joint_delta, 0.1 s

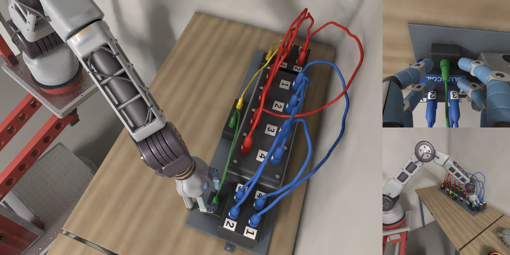R joints 98 38 92 28 33 -144, 270 -693 93, 20 -37 -91, 90 43 3, 36, tips 18 -26 147, 18 26 147, -18 26 147, -18 -26 147. Torso joints 361. Base. Camera 30 -827 852, 41 34 -85, 64 -77 1

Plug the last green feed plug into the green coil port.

R500500501501499499519t500489500i500511500m500514500r500486500 B500500500
